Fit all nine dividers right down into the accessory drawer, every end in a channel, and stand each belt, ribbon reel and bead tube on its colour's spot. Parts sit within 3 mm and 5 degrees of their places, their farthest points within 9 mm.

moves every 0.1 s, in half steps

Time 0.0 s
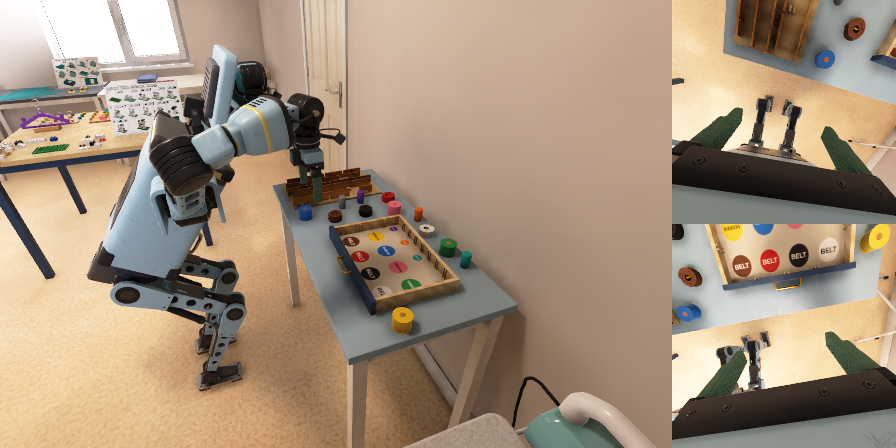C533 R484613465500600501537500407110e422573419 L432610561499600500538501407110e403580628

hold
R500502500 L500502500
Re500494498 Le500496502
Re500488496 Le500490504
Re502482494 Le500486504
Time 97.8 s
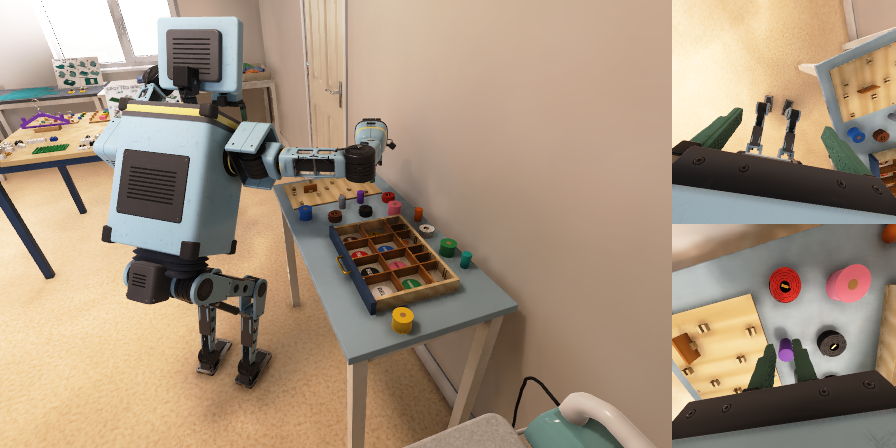C533 R534661580501600500532500405024e519607504 L395610605499600500595501470110e322569627

R470498605500498502500e508480598 Le500500500
R470498605
R470502603
R470502603
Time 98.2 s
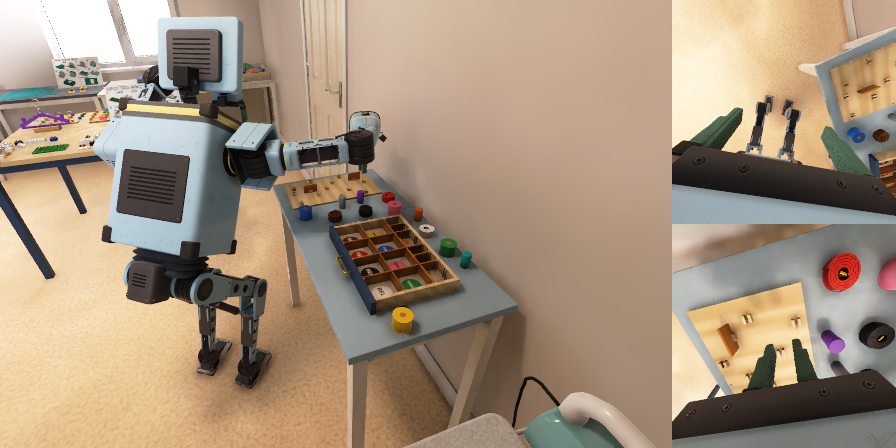C533 R527661603500600500533500405024e519603526 L395610605499600500595501470110e322569627

R470508601
R472520594
R477532582e475512582 Le500500500
R485536554
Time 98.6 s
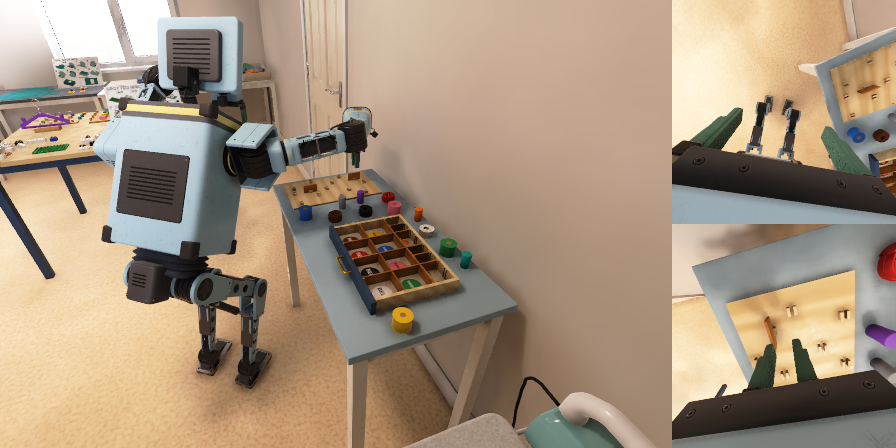C533 R521664621500600500532500405024e514602546 L395610605499600500595501470110e322569627

R492534526502498500500
R498522506
hold
hold
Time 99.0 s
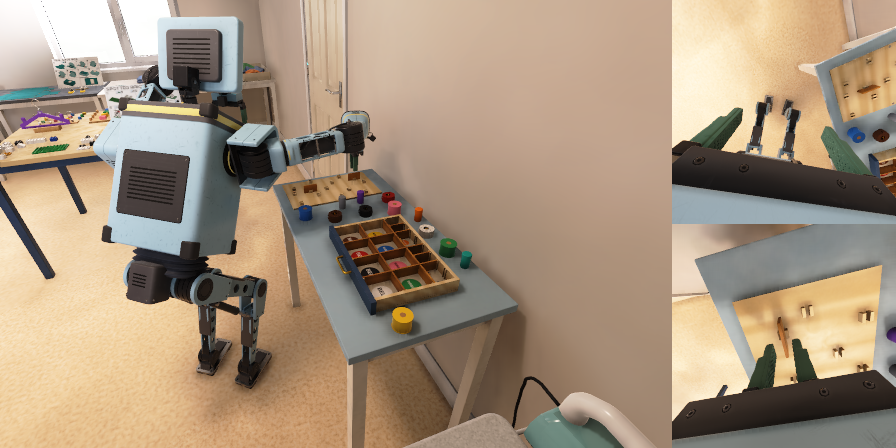C533 R519670626500600501533501406024e513604549 L395610605499600500595501470110e322569627

R500500500
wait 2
R500508500
R500516500
R502526502498502500500
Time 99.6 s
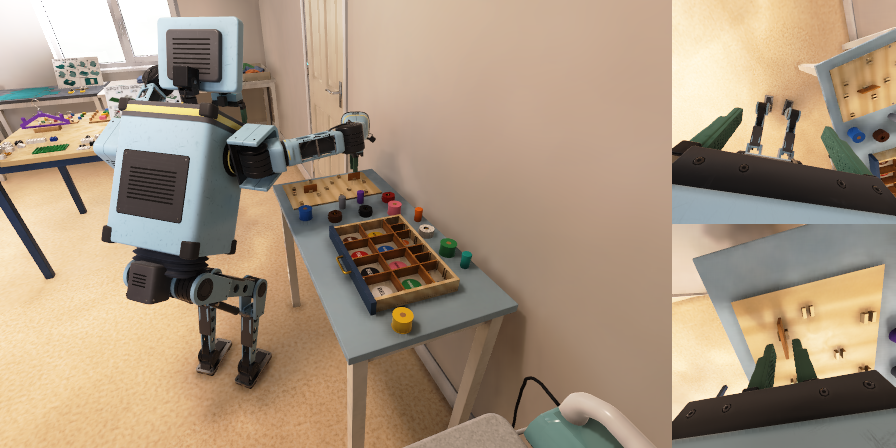C533 R519672626500600501533501406024e513605550 L395610605499600500595500470110e322569627

R500530502
R500526502e496500506
R500520500e498496502
R500512500
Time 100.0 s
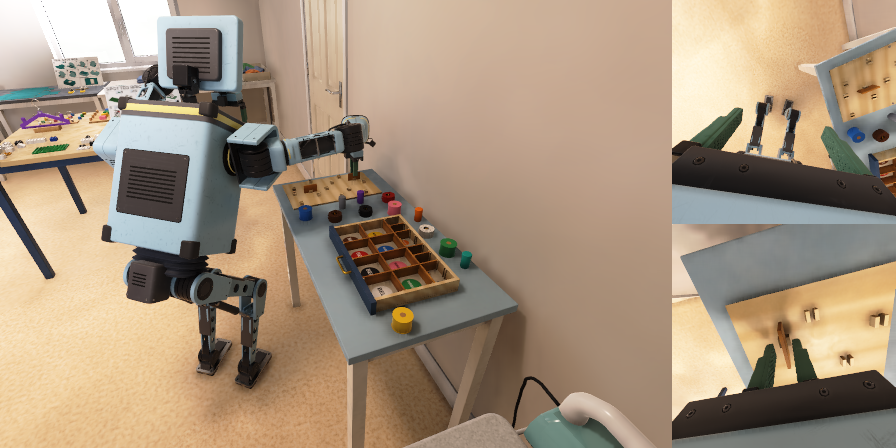C533 R520677627500600500532500405024e512605551 L395610605499600500595501470110e322569627

R500508498
hold
hold
R500500500500500500476
